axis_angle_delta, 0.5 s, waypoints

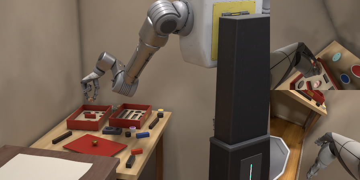R 224 -246 766, -12 -6 -99, 93 35 -13, 104, tips 9 -10 133, 25 112 135, 7 113 135, -11 113 131. L 713 294 904, -9 4 -100, -73 -68 3, 14, tips 15 -28 134, 17 -70 136, 7 -48 68, -11 -47 60. Base. Camera -1106 1040 1519, 83 -47 -29, -50 -87 -2

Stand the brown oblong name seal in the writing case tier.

right position: 0.0 0.0 0.0; thumb: 0.0 0.0 0.0; index: 0.0 0.0 0.0; middle: 0.0 0.0 0.0; ring: 0.0 0.0 0.0
left position: -3.5 -0.8 -1.3; rotation: -0.14 0.31 0.94 6.5; gripper: 0.0; thumb: 0.0 -1.0 -0.2; index: 0.2 1.0 -0.3; middle: 0.0 0.0 0.0; ring: 0.0 0.1 0.0
base: 0.0 0.0 0.0
